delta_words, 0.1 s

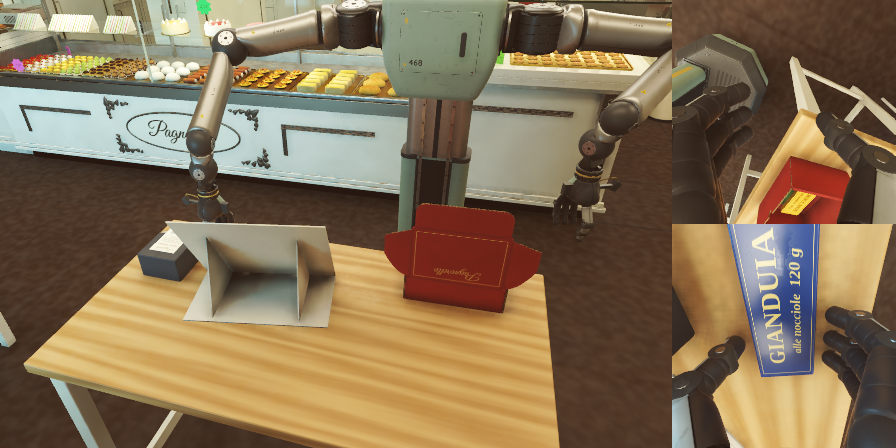R -383 824 1186, 0 100 1, 30 -1 95, 73, tips 0 -46 145, 23 45 147, 0 44 146, -23 44 146. L 599 720 1047, -1 100 -1, 6 -1 -100, 59, tips 0 40 145, 23 -38 146, 0 -38 147, -23 -37 147. Base. Camera 1642, -2 55 83, 100 3 0

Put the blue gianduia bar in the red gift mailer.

R down 4 tipaway 0 open 1t500500500i500500500m500500500r500500500 L near 1 tipaway 0 open 1t500500500i500501500m500500500r500500500 B500500500
